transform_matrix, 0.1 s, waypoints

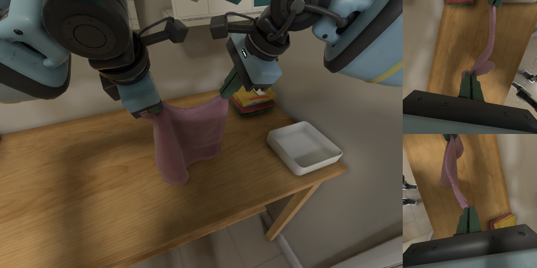R 557 -56 290, 28 36 -89, 87 29 39, 2. L 502 96 292, 45 -5 -89, -83 -38 -40, 2. Base. Head 0 45. Camera 192 0 521, 71 0 -71, 0 -100 0
right matrix: -0.399 0.873 0.282 0.557 0.886 0.288 0.363 -0.056 0.236 0.395 -0.888 0.290; gripper: 0.002
left matrix: 0.316 -0.835 0.451 0.502 -0.924 -0.378 -0.052 0.096 0.214 -0.400 -0.891 0.292; gripper: 0.002
base: 0.000 0.000 0.000
head: -0.001 0.784

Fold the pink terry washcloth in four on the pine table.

right matrix: -0.400 0.872 0.282 0.557 0.886 0.289 0.363 -0.056 0.235 0.395 -0.888 0.290
left matrix: 0.317 -0.834 0.451 0.502 -0.924 -0.380 -0.052 0.096 0.215 -0.400 -0.891 0.292; gripper: 0.001
base: 0.000 0.000 -0.001
head: -0.001 0.770
